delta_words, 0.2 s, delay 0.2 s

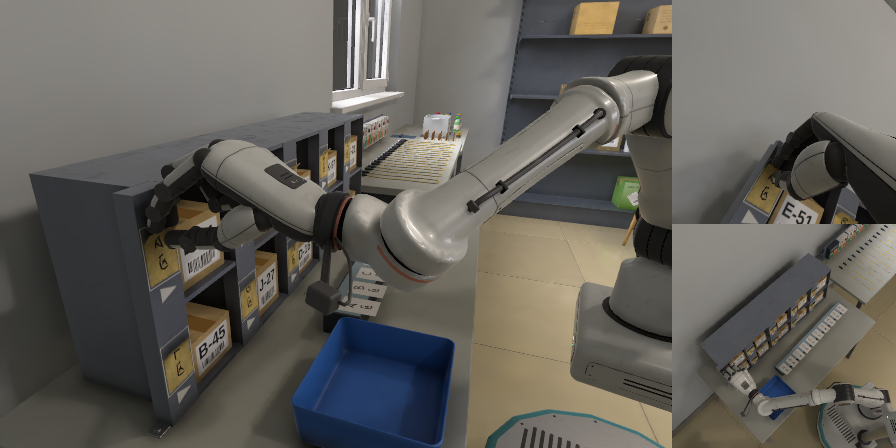R -197 182 456, -80 52 29, -49 -85 18, 2, tips 21 54 177, 33 77 177, 8 77 177, -14 57 94, -31 55 85. Base. Camera 485, 0 36 93, 100 -1 0

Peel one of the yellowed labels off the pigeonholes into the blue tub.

R right 3 down 18 tipright 1 open 4t500500500i501504502m501504502r500500499l500500500 B500500500
